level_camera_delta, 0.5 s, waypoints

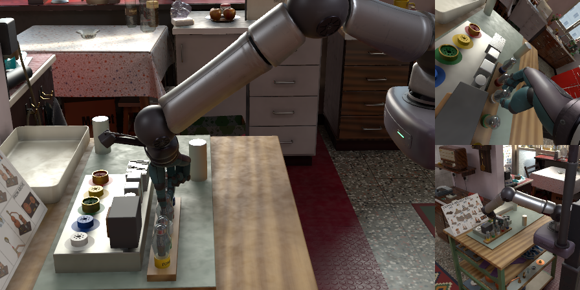R -118 591 1122, 1 100 0, 10 0 99, 19, tips 15 29 124, 24 63 125, 6 63 125, -10 40 65, -21 39 59. Base. Camera 703, 0 39 92, 100 1 0

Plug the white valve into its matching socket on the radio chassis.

R495435498500494501483t504530488i497484494m499486494r500500494l501500495 B500500500
